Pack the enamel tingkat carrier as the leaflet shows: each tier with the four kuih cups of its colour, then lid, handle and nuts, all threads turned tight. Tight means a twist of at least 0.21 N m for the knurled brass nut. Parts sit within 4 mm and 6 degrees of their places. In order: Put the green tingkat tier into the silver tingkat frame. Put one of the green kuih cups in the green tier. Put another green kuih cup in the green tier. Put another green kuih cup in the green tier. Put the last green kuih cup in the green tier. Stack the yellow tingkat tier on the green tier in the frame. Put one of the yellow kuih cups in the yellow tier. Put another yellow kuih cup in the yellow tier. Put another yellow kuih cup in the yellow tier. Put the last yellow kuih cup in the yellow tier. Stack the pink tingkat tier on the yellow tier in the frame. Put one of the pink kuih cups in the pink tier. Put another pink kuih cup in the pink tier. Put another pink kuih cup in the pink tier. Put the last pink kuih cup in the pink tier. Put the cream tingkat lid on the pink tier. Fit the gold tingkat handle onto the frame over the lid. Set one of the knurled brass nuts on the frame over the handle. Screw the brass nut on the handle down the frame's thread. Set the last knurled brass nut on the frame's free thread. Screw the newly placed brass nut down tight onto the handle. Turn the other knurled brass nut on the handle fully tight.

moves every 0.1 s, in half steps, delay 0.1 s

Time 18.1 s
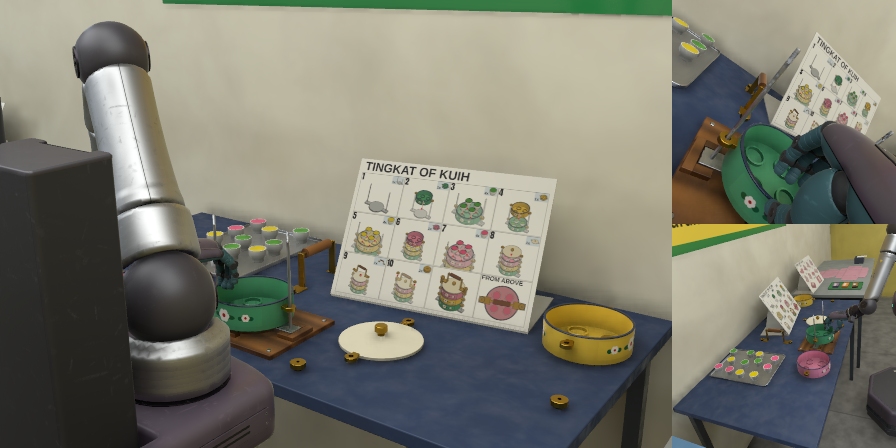C517 R442637607528593524570463561025t515526624i521567625m504566625r488567622l473571609e425527531

R501366497
R501370497l499499500
R501380497
R501404497
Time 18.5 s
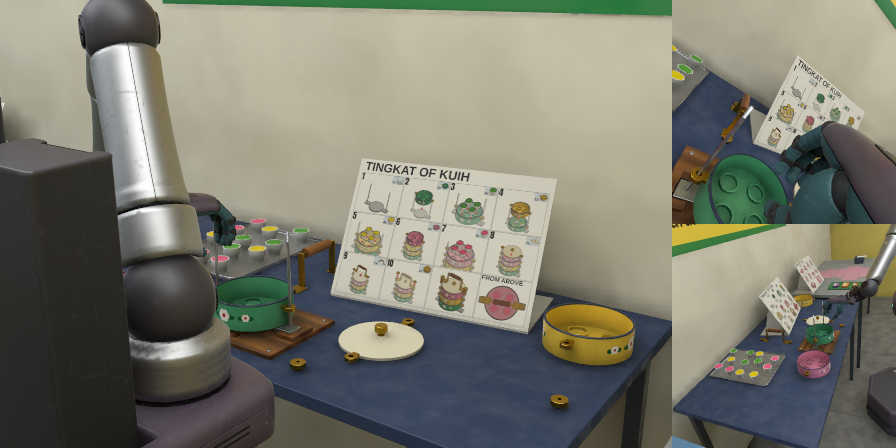C517 R442616607528593524570463561026t515526624i521567625m504567625r488568622l472570609e432517518

R501430497
R502460499
R502480499
hold
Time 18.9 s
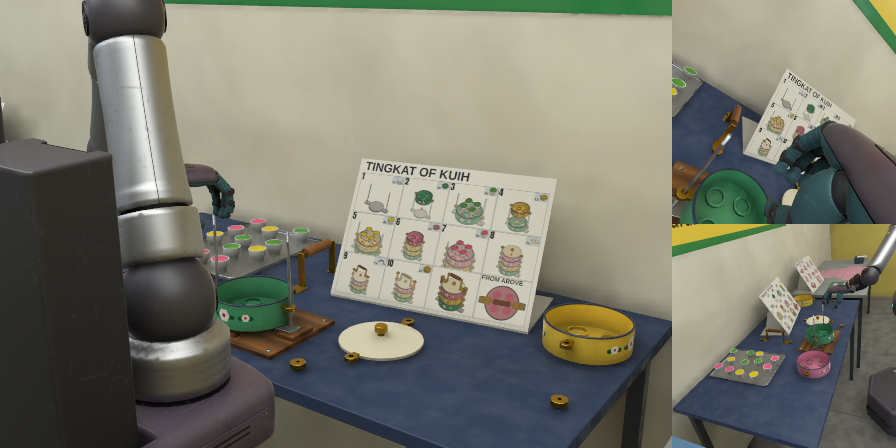C517 R442605607528593524570463561026t515526624i521567625m504567625r488568622l472570609e435513511

R501498497500502500500
R501498497
hold
hold
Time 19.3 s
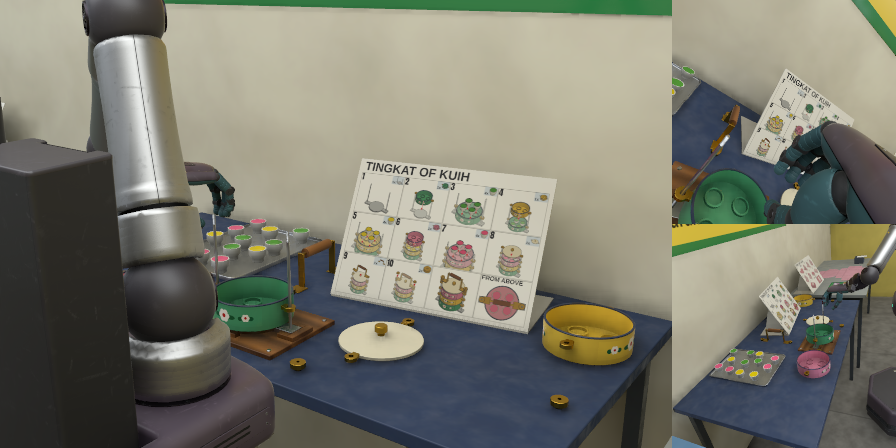C517 R442605607528593523571463560026t515526624i521567625m504567625r488568622l472570609e436512511

Rt500499501i500502501
Rt500491502i499511502m500492494r500495497l501499500
Rt500478502i497524502m501481478r501481485l503487495
Rt500469499i495529499m501480463r502472464l506473480
Rt500472497i495525496m501489462r502480455l506472462
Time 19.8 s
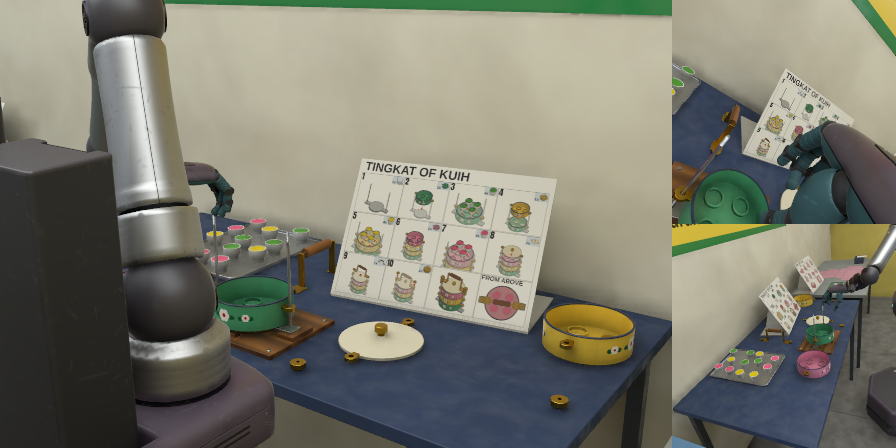C517 R442605607528593523571463560044t515510627i519587628m505551609r488553610l475560606e436513511

Ri498514496m501496475r501494465l501486461
Ri499506498m501498492r501500486l501497476
Rm500499495r500499496l501501490
Rr500501497l501500495
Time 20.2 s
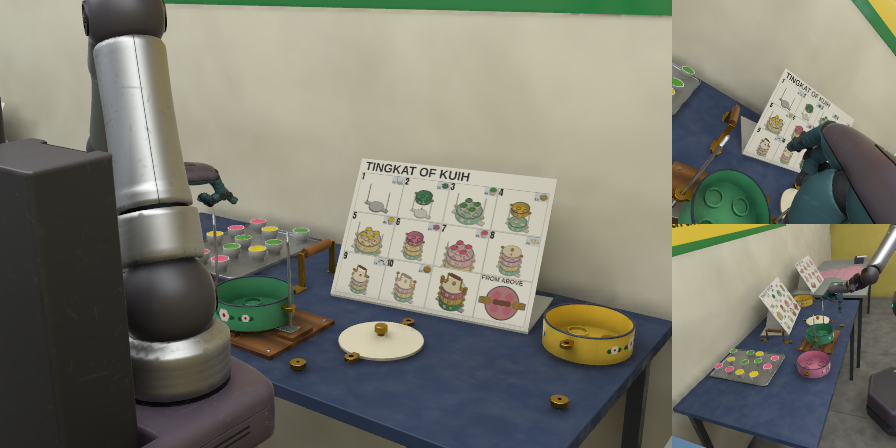C517 R442605607528593523571463560071t515488623i516605624m506543578r490539570l478538563e436513511

B500501500
Rr500501499 B501507500
Rr500500499 B502516500
B503526500
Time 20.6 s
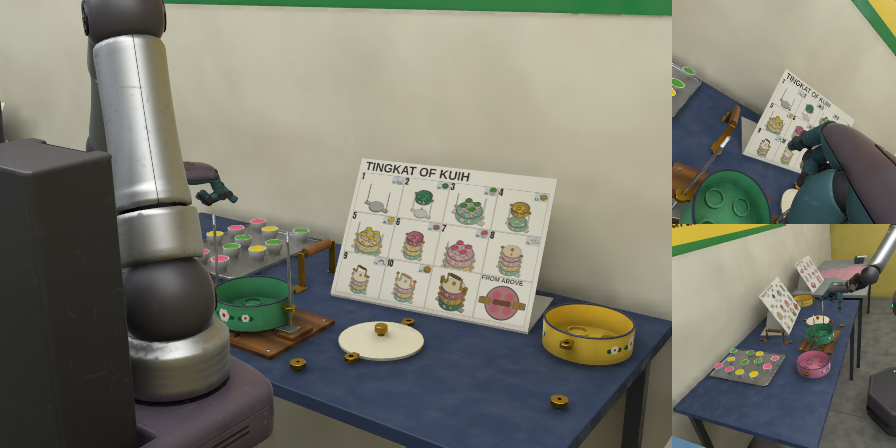C517 R441604608528593524571463560072t515488623i516606624m506544574r490540567l479539559e435513511

B505536501
B506544501
B507552501
B508558501
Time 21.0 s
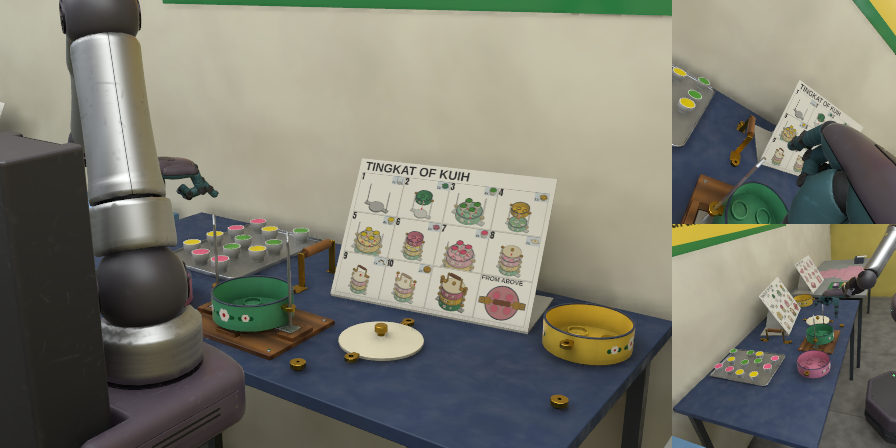C517 R429605619528593523571463561072t515488623i516606624m506544574r490540566l479539559e425513521

B509563501
B509565501
B509567501
B509567501
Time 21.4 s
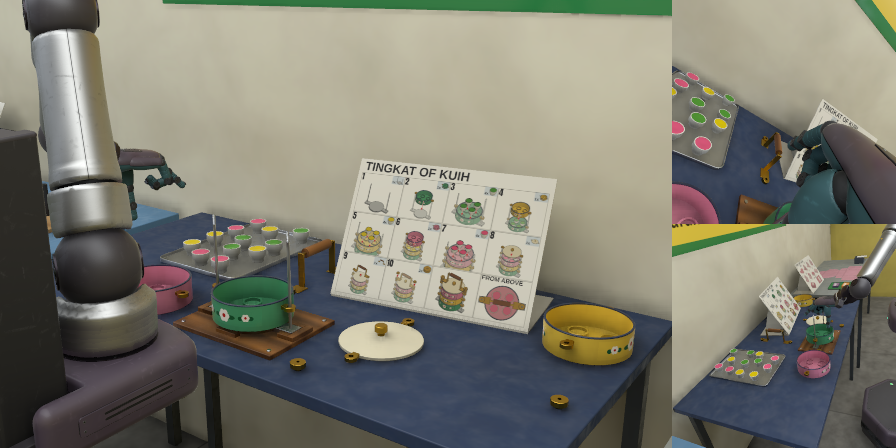C517 R410605638528593523570463561072t515488623i516606624m506544574r490540566l479539559e407513540

B509566501
B509562501
B508558501
B507552501
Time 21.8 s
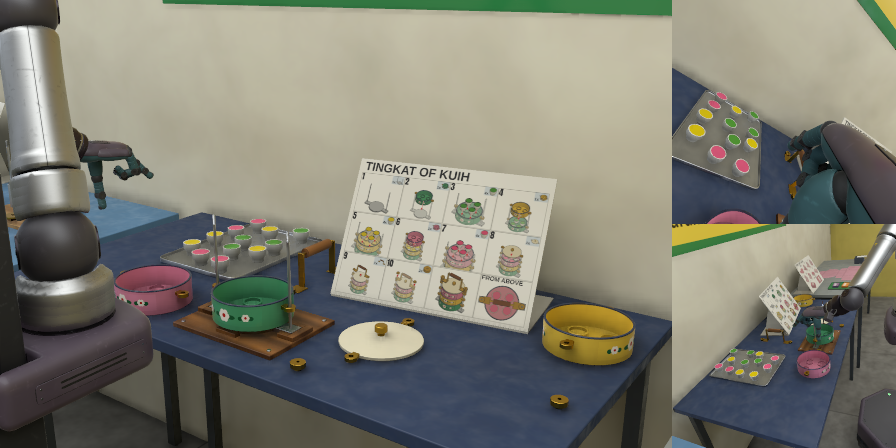C517 R390605658528593524570463561072t515488623i516606624m506544574r490540566l479539559e387512559

B506545500
B505536500
B504527500
B502517501
